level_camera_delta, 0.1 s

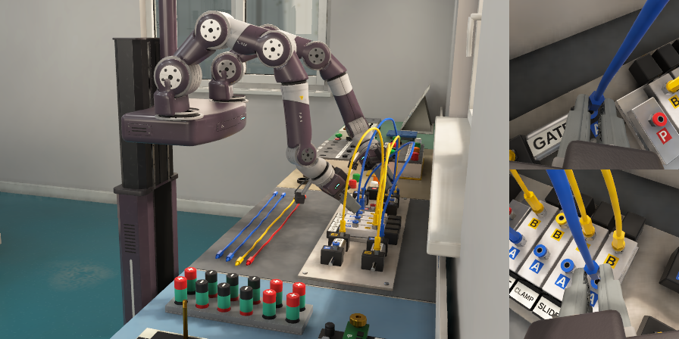R 271 454 1463, 67 71 23, 33 0 -94, 12. L 426 453 1689, 39 71 -59, -83 -1 -56, 12. Base. Camera 559, 0 23 97, 100 0 0

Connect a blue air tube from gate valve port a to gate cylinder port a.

R498507499500500501488 L498508501500500498488 B500500500
